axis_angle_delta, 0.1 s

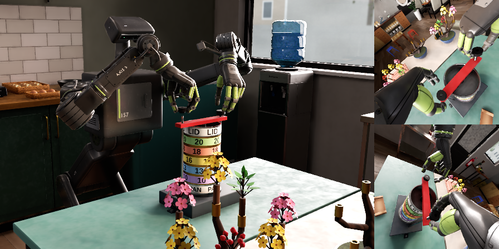R 491 -82 335, -1 1 -100, 50 86 1, 23, tips 15 28 124, 24 66 125, 6 65 125, -10 43 56, -22 42 51. L 497 86 328, -19 -12 -97, -94 32 14, 53, tips 15 -13 124, 24 -81 125, 6 -81 125, -10 -41 66, -22 -39 60. Base. Camera 1531 -946 587, -74 63 -22, 65 76 1

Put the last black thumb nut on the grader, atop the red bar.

right position: -0.1 0.1 -1.0; gripper: 0.8; thumb: 0.2 1.4 -0.4; index: -0.1 -0.9 -0.3; middle: 0.0 -0.5 -0.2; ring: 0.0 0.0 0.0; little: 0.0 0.0 0.0
left position: 0.0 0.0 0.0; gripper: 5.4; thumb: 0.0 0.0 0.0; index: 0.0 0.0 0.0; middle: 0.1 0.0 0.0; ring: 0.0 0.0 -0.1; little: 0.0 0.0 0.0
base: 0.0 0.0 0.0
